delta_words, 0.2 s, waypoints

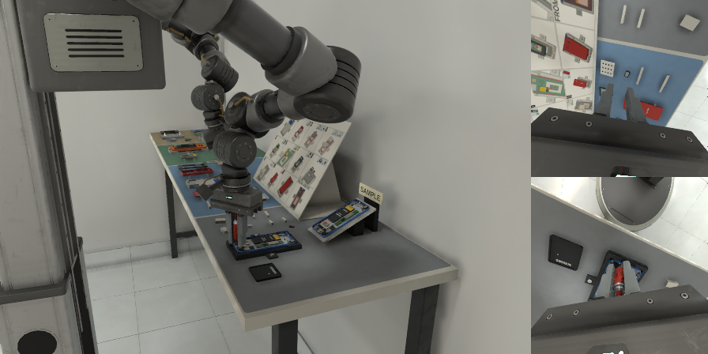R -65 391 814, 0 100 0, -85 0 53, 15. L -95 298 1141, 32 94 15, -90 35 -26, 22. Base. Camera 430, 0 29 96, 100 0 0

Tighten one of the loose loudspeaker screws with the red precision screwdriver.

R right 1 down 1 near 1 cw 4 close 14 L right 0 B500500500
